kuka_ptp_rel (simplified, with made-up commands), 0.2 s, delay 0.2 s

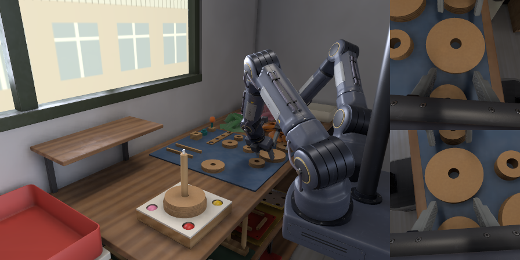R joints 52 34 11 101 9 53 48, 374 -365 45, 7 57 -82, 99 -13 0, 63. L joints -38 65 -1 90 40 24 85, 391 -225 44, -8 -57 -82, -99 13 0, 64. Torso joints 497. Base. Camera -85 923 591, 57 -75 -34, -80 -60 0

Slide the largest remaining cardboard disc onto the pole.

R: PTP_REL {A1 -0.30, A2 0.50, A3 -0.03, A4 0.64, A5 0.11, A6 -1.19, A7 0.00}
L: PTP_REL {A1 -0.20, A2 1.05, A3 0.22, A4 -0.68, A5 0.22, A6 -0.48, A7 -0.04}
